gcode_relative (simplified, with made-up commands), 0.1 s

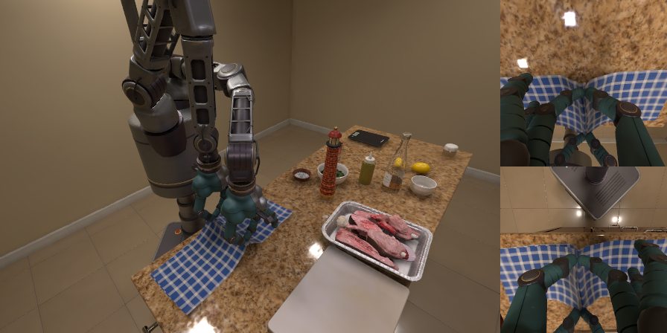R 274 -421 996, -6 6 -100, 70 71 0, 0, tips 0 -29 231, 37 125 232, 0 -3 231, -37 125 232. L 397 -555 998, -4 6 -100, -70 -71 -1, 0, tips 0 17 232, 37 -125 232, 0 -10 235, -37 -124 232. Camera 466 -1155 1679, -4 84 -53, 100 1 -6

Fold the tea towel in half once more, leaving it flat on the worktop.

T1 G91 G1 X-0.3 Y0.2 Z5.5 A0.5 B0.4 C0.0 S0.0
T2 G91 G1 X-1.1 Y-0.5 Z6.2 A0.1 B0.1 C0.5 S0.0
